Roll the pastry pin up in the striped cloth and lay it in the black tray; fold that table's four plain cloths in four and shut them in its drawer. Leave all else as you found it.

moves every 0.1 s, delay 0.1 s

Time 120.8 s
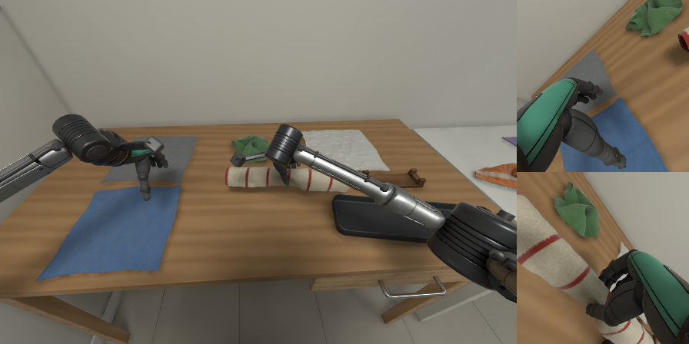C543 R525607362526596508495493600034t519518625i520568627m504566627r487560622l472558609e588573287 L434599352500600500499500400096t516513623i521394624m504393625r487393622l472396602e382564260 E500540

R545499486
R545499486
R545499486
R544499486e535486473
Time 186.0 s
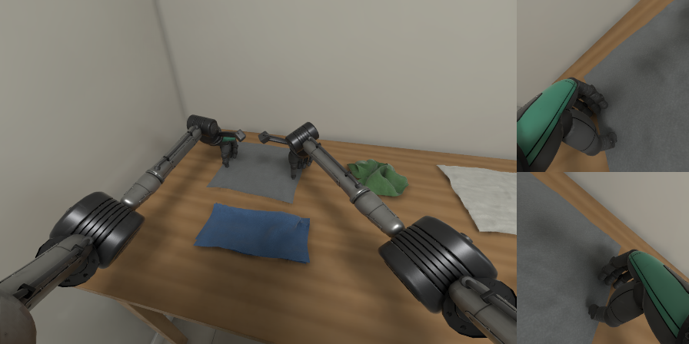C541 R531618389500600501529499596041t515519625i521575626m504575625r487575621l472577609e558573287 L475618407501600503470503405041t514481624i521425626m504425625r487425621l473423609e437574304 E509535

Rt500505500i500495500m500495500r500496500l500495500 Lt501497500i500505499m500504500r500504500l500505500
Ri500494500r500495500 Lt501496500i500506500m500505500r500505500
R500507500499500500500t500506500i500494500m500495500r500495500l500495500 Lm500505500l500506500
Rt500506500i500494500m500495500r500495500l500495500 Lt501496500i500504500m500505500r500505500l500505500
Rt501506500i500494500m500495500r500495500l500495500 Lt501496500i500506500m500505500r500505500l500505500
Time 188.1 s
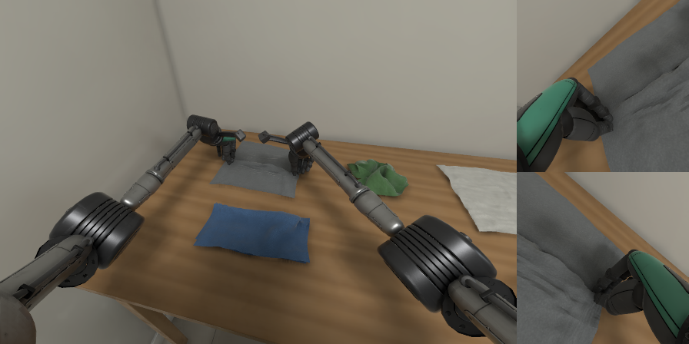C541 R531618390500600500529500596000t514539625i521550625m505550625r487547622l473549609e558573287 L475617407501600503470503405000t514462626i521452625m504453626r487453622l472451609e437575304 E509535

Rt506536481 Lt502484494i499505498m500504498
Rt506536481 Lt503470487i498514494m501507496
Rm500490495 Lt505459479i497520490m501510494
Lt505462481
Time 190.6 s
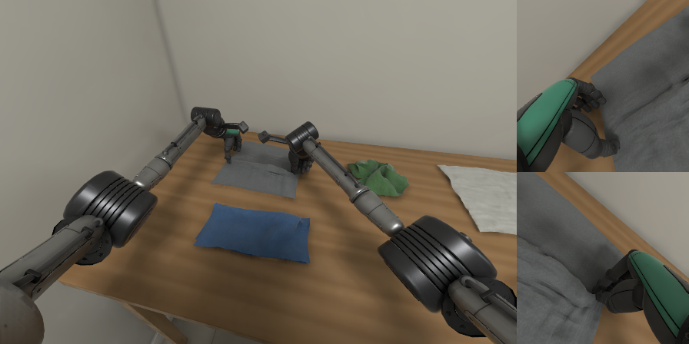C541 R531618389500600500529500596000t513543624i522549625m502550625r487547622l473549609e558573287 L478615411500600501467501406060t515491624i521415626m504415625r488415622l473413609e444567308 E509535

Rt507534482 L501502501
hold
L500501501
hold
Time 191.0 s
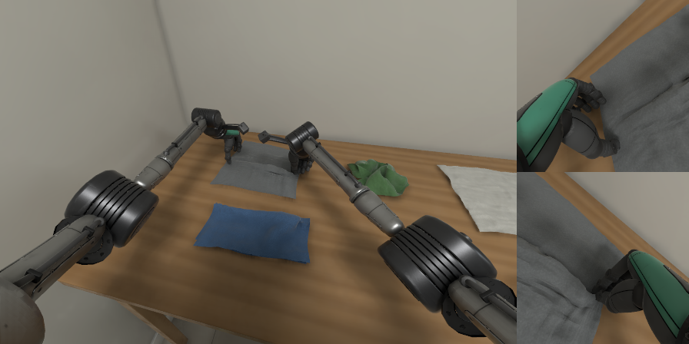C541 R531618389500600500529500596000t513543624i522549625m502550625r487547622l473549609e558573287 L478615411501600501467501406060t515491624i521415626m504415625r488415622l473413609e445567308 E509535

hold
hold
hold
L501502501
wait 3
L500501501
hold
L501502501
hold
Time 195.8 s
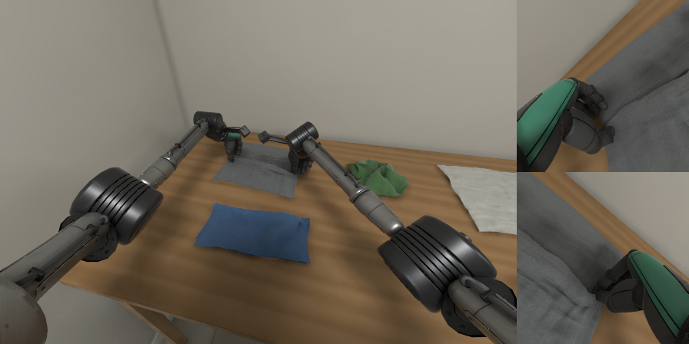C541 R531618389500600501529499596000t513543624i522548625m502550625r487547622l473549609e558573287 L478618412500600501467501406013t517461619i520435623m504430623r488428622l472426609e447566308 E509535

L499506500t501489496i500511497m500509499r500508500l500508500
Lt500491497i500511497m500507499r500508500l500508500
L500507499t500490496i500512497m500507499r500507500l500507500
Lt500489496i500513497
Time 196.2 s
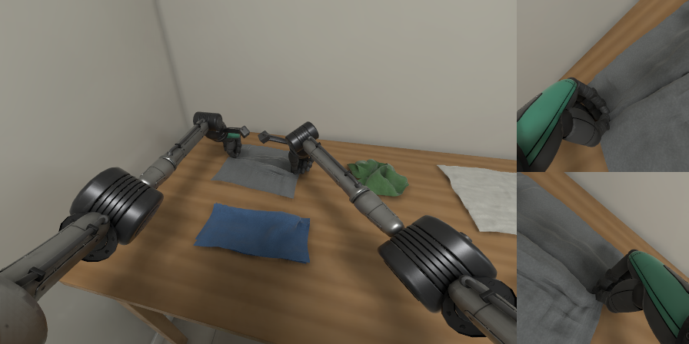C541 R531618389500600501529499596000t513543624i522548625m502550625r487547622l473549609e558573287 L478618412500600501467501406000t518452617i521440623m504441622r488437622l472435609e447566308 E509535

Lt501488495i499514496m500505500r500504500l500504500
Lt501487494i499515495m500504500r500504500l500504500
Lt501485493i499516495m500504500r500504500l501504500
L499509500t501485492i499517494m500504499r500503500l501504500
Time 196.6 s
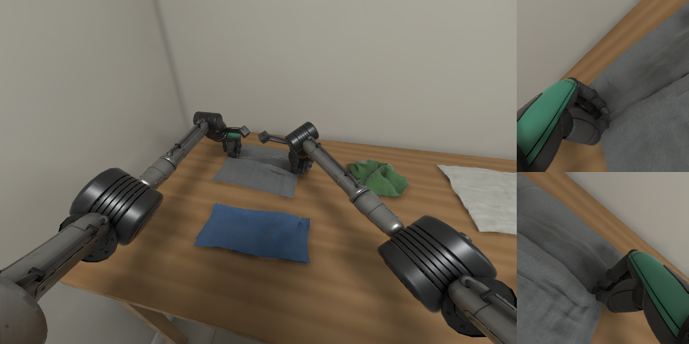C541 R531618389500600501529499596000t513543624i522548625m502550625r487547622l473549609e558573287 L478618412500600501467501406000t518452618i521441624m504445622r488443622l472441609e446566308 E509535

Lt501484492i499518494m500505499r500503500
L499509499t502485492r500503500l500503500
Lt502484492i500517493m501503499r500503500
Rm504488494 Li500518493m501504499r500503500l500503500
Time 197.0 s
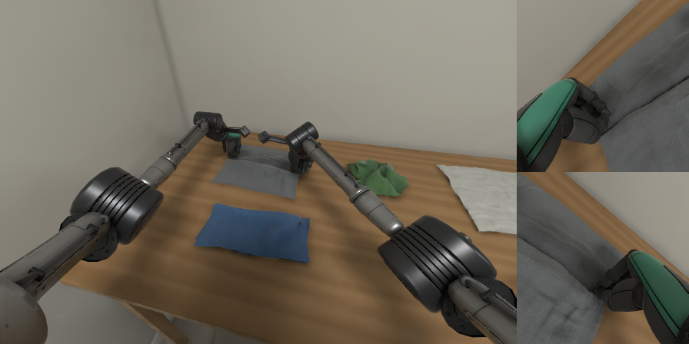C541 R531618389500600501529499596000t512547623i521546624m501550626r487547622l473549609e558573287 L479618412500600501467501406000t517450618i520443625m504449622r488447622l473445609e446566309 E509535

Lt503483491
L499509500i500519492
L498509500499500500500t503482491i500519492m500504499r500501500l500501500
Ri497482491 Lt503482490i500519492r500501500l500501500
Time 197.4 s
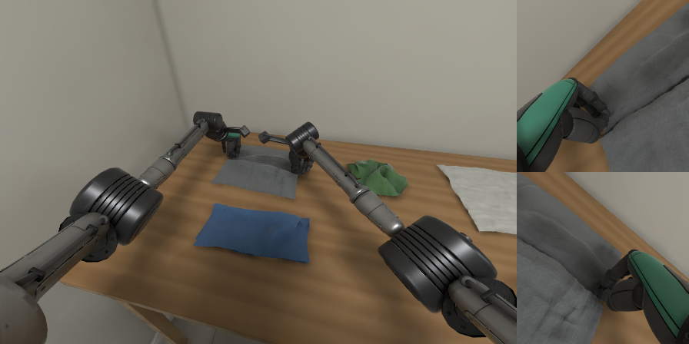C541 R531618389500600501529499596000t513547623i522546624m508550625r487547622l473549609e558573287 L478618412500600501467501406000t516450619i520444625m505451622r488449622l473447609e446566309 E509535

L499508499
Lt503481490i499520492m500503498r500501500l500501500
Lr500501500l500501500
Lm500503499l500501500
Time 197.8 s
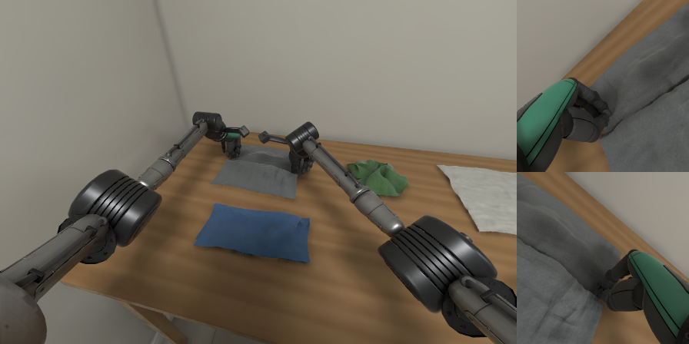C541 R531618389500600501529499596000t514548623i522546624m508550626r487547622l473549609e558573287 L478618412501600502467502406000t518449619i525445625m505452622r488450622l472448609e446566308 E509535

Lm500503499r500502500l500502500
L499506500i495511495
Lm500505498
hold
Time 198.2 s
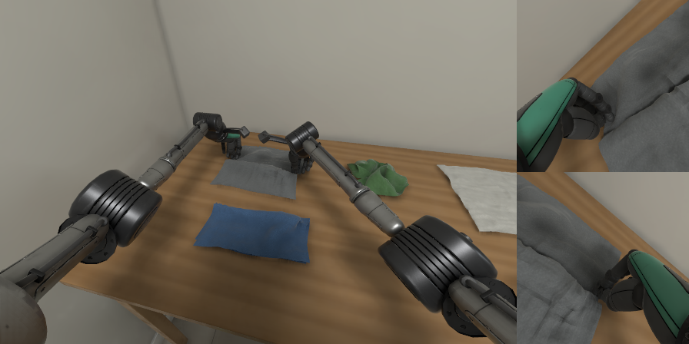C541 R531618389500600501529499596000t514548623i522546624m508550626r487547622l473549609e558573287 L478619411501600501467501406000t516441616i525455622m504452622r488452622l472450609e446566308 E509535

Lr500501500l500501500
L500501501500500500500t503489494
L499499501m501503499
L499496501499500501500
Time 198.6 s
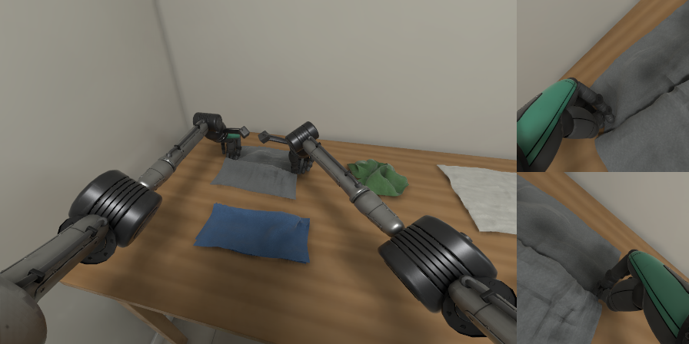C541 R531618389500600501529499596000t514548623i522546624m508550626r487547622l473549609e558573287 L478618411501600501467502406000t516439615i524456622m504454622r488453622l472451609e446567308 E509535

L499495500
L500496501
Li495508496
hold
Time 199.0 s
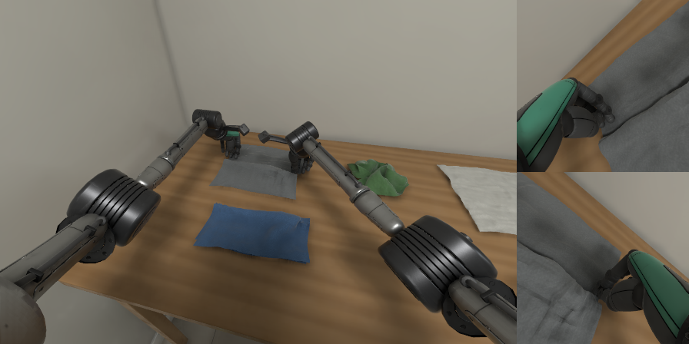C541 R531618389500600501529499596000t514548623i522546624m508550626r487547622l473549609e558573287 L478616411500600500467500406000t516439615i524455622m504454622r488453622l472451609e446566308 E509535

Lm500504498
R500501501500500500500 Li495509496r500496500l500496500
Lt502491495i496509495
hold
Li498510494
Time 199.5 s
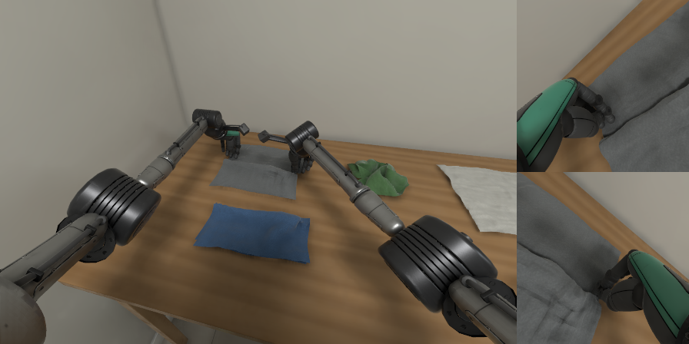C541 R531618389501600501529499596000t513548622i521546624m508551627r487547622l473549609e558573286 L478617411500600500467500406000t513438615i521455622m504455622r488450622l472448609e446566308 E509535

Lt504492496i502511493m500501499
Lt503498500i503506495m500498501
L500500500t502503504i504501498m499497502
Lt501512507i504494500m499490504r499495500l499494501
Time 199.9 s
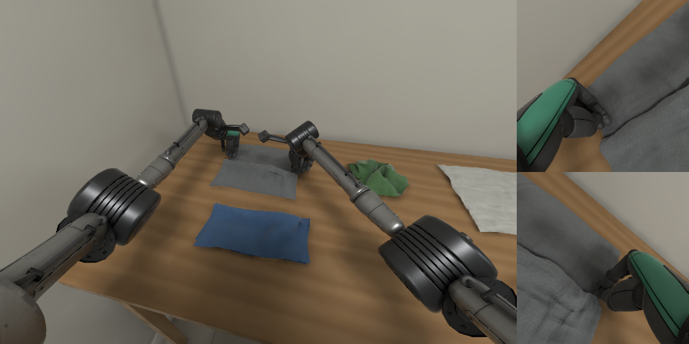C541 R531618389501600501529499596000t513548622i521546624m508552627r487547622l473549609e558573287 L478617411500600500467500406000t514437615i522457620m504456620r488449622l472447609e445566308 E509535

L499499499t498530511i502480504m498480504r499487501l499485501
L499499498t497544510i502468503m498471503r498477500l500477500
L499498497t498541508i502471502m499477502r501478499l501481499
L499497496500499500500t500528502i501481501m501484500l501488499
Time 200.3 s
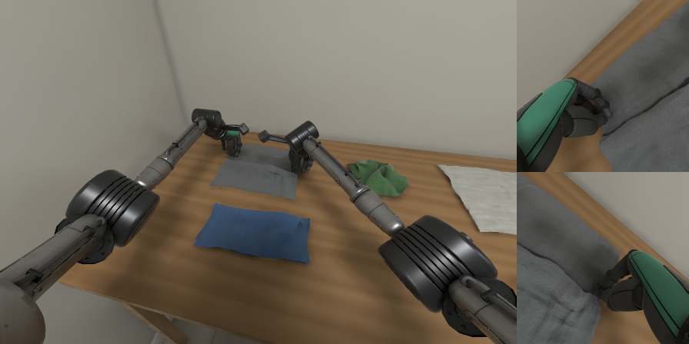C541 R531618389501600501529499596000t513548622i521546624m508552627r487547622l473549609e558573287 L478616411500600500467500406021t512469627i525433623m501431625r486431622l471428610e444567307 E509535

L499497495t501511499i499492501m502493500l501494499
L498497494i497497501r500498500
L498496494501500499500t501501498i497500501
L498496494501499499500i498501501
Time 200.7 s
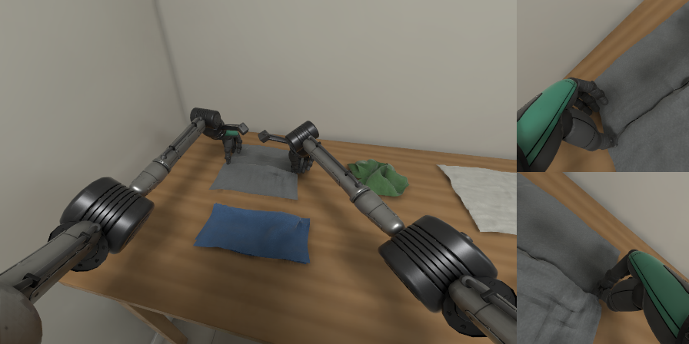C541 R531618389500600501529499596000t513548622i521546624m508552627r487547622l473549609e558573287 L477615408500600501468501405050t513485627i524420624m503421625r488422621l472420609e440571305 E509535

L497496494t501500499i499501501
L498497495
L498497496i499500500
L498497496500499500500t501499499i499501501m501500501
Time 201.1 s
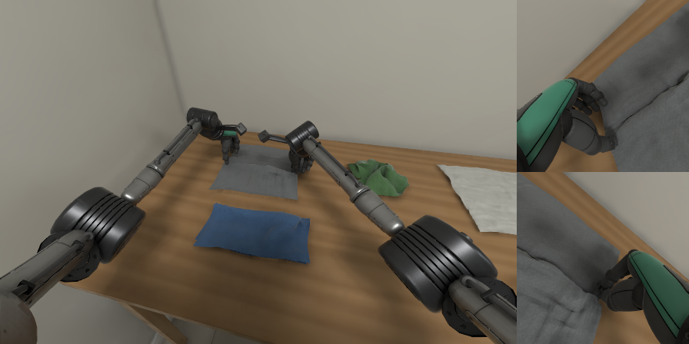C541 R531618389501600501529499596000t513548622i521546624m508552627r487547622l473549609e558573287 L476613406501600502469502405049t514485625i522421625m503421625r487422621l472420609e437573304 E509535

L499497496
L499498497
hold
hold
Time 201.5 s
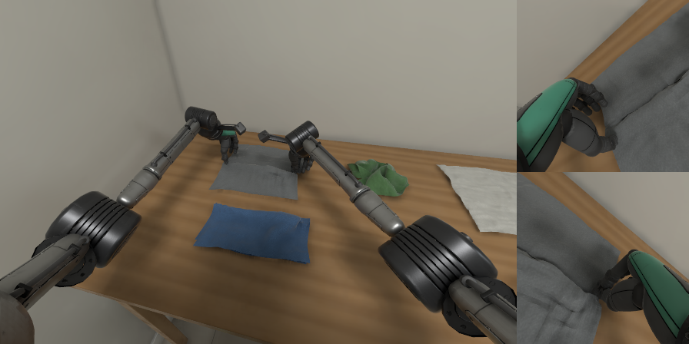C541 R531618389501600501529499596000t513548622i521546624m508552627r487547622l473549609e558573287 L475612405501600502470502405047t514484624i522422626m504421626r487422621l472420609e436574303 E509535

L500500500
hold
hold
L500500500
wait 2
L500499499
hold
L500500500
